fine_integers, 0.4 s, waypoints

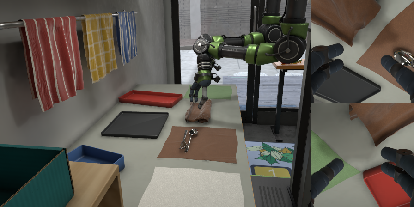R 434 -121 111, 26 1 -97, 46 88 13, 50, tips 0 -34 145, 12 33 146, -12 33 147. L 434 183 110, 26 -2 -97, -47 87 -14, 50, tips 0 34 146, 12 -33 146, -12 -33 147. Base. Camera 323 1333 515, 24 -91 -33, -97 -23 -6
43381,-12052,11070,7131,28017,1096,4999,0,-3427,14546,1152,3283,14632,-1152,3281,14685,43382,18276,10990,-7290,27991,-1180,4995,0,3416,14556,1152,-3291,14639,-1151,-3288,14654,0,0,0

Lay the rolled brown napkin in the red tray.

41946,-10988,8906,13945,24884,2276,5206,0,-3535,14546,1152,3443,14630,-1151,3459,14682,41972,17101,8879,-14108,24878,-2336,5226,0,3596,14552,1152,-3398,14638,-1151,-3405,14653,16,5,-1
